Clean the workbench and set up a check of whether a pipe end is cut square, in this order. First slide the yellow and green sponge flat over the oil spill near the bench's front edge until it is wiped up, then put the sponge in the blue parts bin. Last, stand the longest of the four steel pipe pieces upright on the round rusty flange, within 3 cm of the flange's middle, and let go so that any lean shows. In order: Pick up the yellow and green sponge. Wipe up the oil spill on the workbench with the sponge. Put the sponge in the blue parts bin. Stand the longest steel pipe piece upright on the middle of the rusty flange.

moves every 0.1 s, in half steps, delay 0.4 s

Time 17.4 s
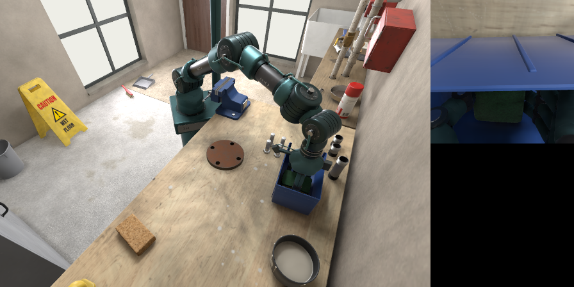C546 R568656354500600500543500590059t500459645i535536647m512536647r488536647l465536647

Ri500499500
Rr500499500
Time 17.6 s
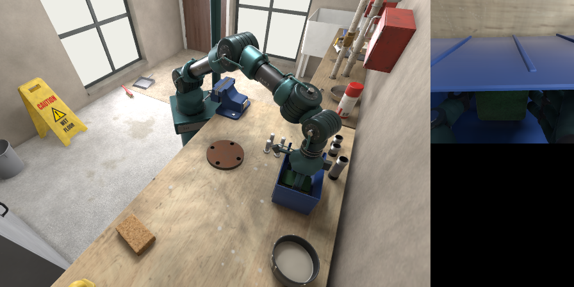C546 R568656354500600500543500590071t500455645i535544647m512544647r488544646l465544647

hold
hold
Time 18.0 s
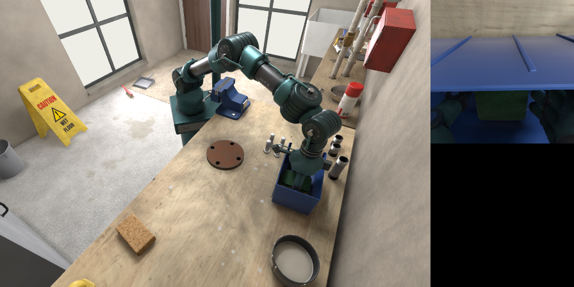C546 R568656354500600500543500590075t500453644i535545647m512546647r488546647l465545646

R500424500
R500408500
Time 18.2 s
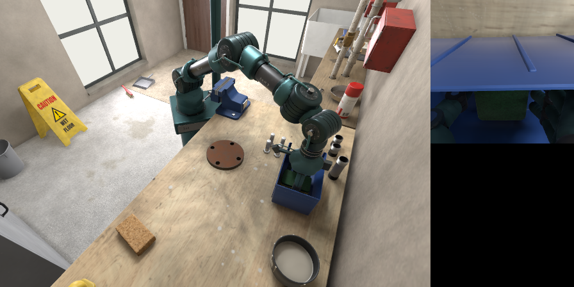C546 R568656354500600500543500590075t500453644i535545647m512546647r488545646l465545646

R500394500
R502394501
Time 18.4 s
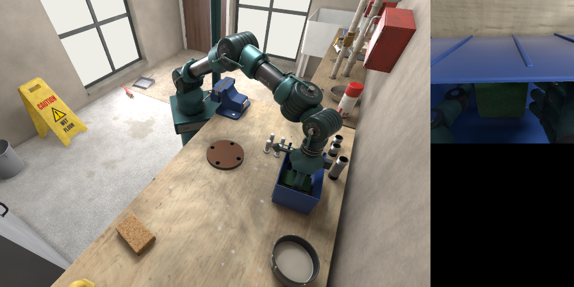C546 R568653354500600500543500590075t500453644i535545647m512546647r488545646l465545646

R517406507498500496500
R535428516492500493500
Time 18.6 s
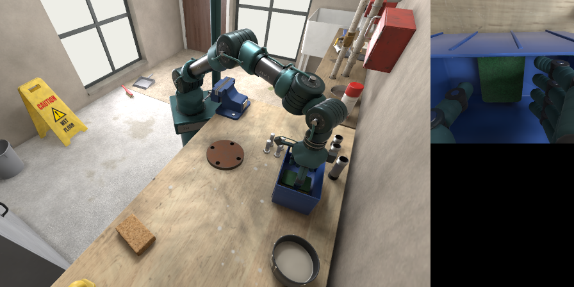C546 R568645354500600500543500590074t500453644i535545647m512546647r488545646l465545646

R560462528487498486500
R583490537486498480500
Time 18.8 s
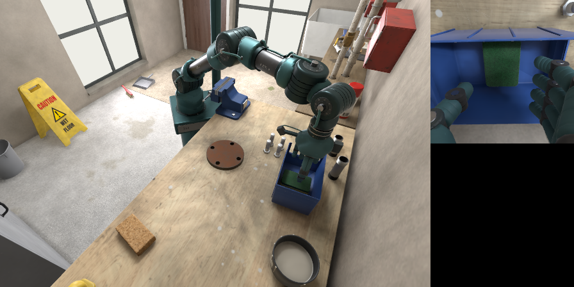C546 R568633354500600500543500590074t500453644i535545647m512546647r488545646l465545646

R591508539487500474500
R590514541491498472500
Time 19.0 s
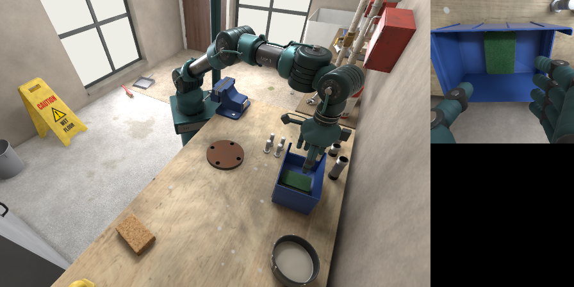C546 R570624355502600498543501590074t500453644i535545647m512546647r488545646l465545646

R573512533495498474500
R553512524496498479500
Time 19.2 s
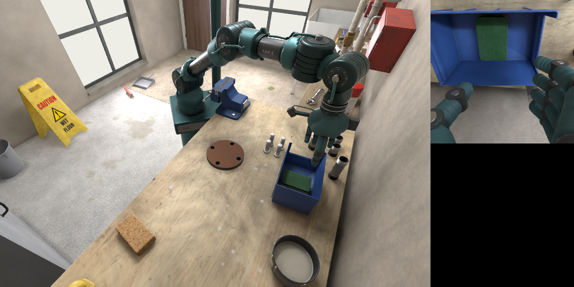C546 R577621358507600493542503590074t500453644i535545647m512546647r488545646l465545646

R528506512
hold
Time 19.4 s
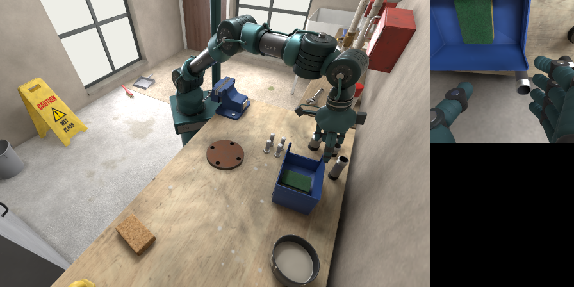C546 R587622362516598489543503590074t500453644i535545647m512546647r488545646l465545646

R503502499501500498500
R500500500
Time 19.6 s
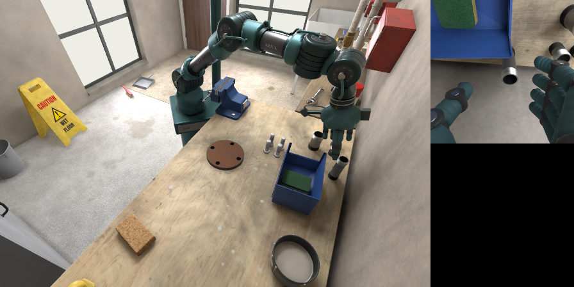C546 R594623366524596487542501591074t500453644i535545647m512546647r488545646l465545646

hold
R506508497t500503500i500496500m500497500r500496500l500496500
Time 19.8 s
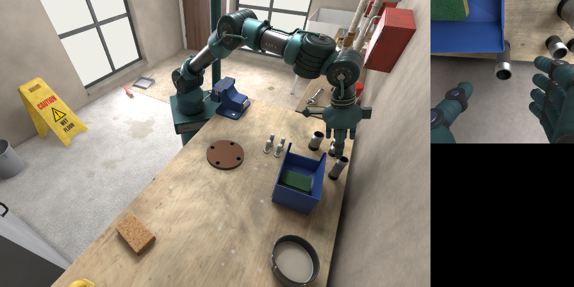C546 R597623367527595487542501591074t500453644i535545647m512546647r488545646l465545646

R517524491t500505500i500495500m500495500r500495500l500495500
R528540488i500495500r500495500l500495500
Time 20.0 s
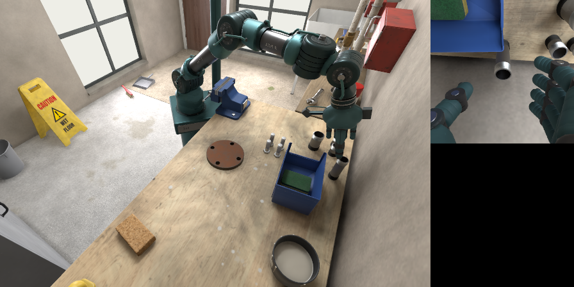C546 R597623367528595487542500591074t500453644i535545647m512546647r488545646l465545646

R528548488t500505500m500495500r500496500l500496500
R525554489t500503500m500499500r500499500l500498500
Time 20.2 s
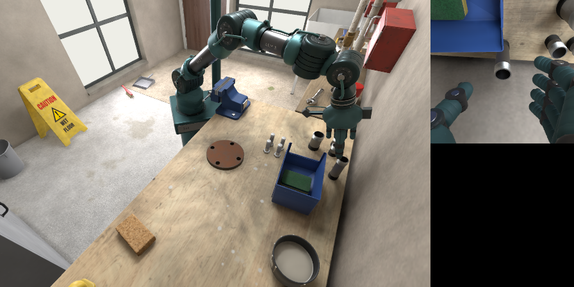C546 R597623367528595487542500591074t500453644i535545647m512546647r488545646l465545646

R519548490t500501500i500499500m500499500r500499500
R515544495t500502500m500499500r500499500l500499500
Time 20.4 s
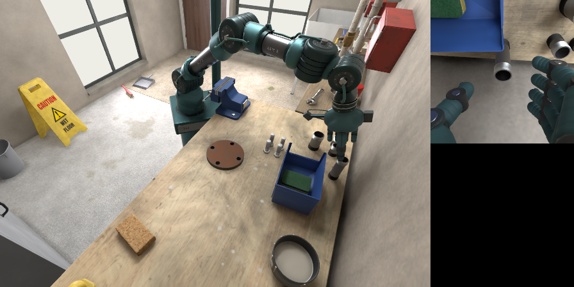C546 R599627366528595487542500591069t500455644i535542647m512543647r488542646l465542646

R509538496t500506500i500497500m500497500r500497500l500497500
R504526498t500502500i500499500m500499500r500499500l500499500
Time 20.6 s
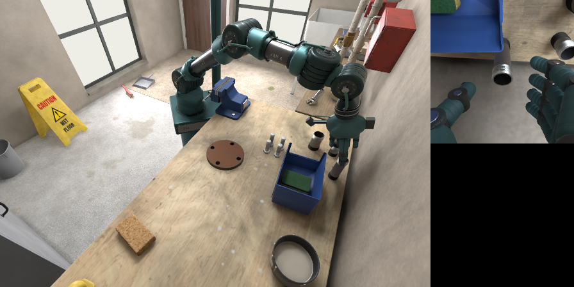C546 R602632364528595487542500591065t500457644i535540647m512540647r488540646l465540646

R503514499
Rt500499500
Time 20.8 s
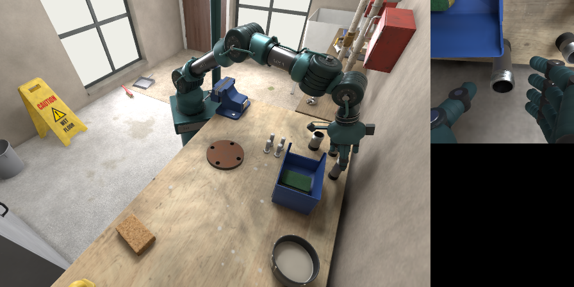C546 R604637363528595487542500591064t500457644i535540647m512540647r488540646l465540646

R500500500
hold
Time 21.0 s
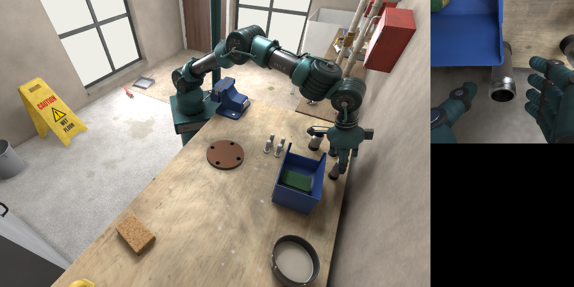C546 R605641363528595487542500591061t500459644i535539647m512539647r488539646l465539646

hold
hold
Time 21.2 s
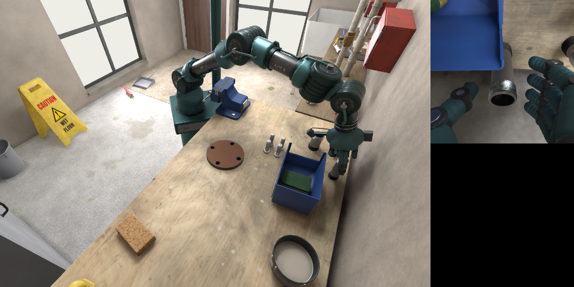C546 R605642363528595487542500591060t500460644i535538647m512539647r488538646l465538646

Rt500504500i500497500m500496500r500497500l500497500
Rt500507500i500493500m500493500r500493500l500493500
